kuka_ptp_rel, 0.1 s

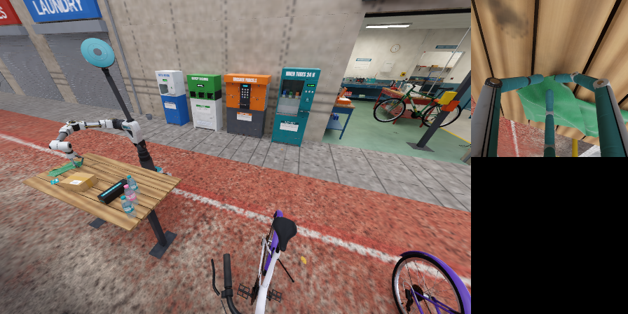R joints 111 35 -112 78 -85 97 -120, 590 -240 31, -14 -31 -94, 94 -33 -3, 24, tips 0 -19 199, 16 9 199, -16 10 199. Torso joints 257. Base. Camera 1321 1813 1046, -79 -28 -54, -34 94 1

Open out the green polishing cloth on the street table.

PTP_REL {A1 0.27, A2 2.56, A3 1.05, A4 1.45, A5 0.39, A6 -1.48, A7 -1.58}
GRIP(24.1)
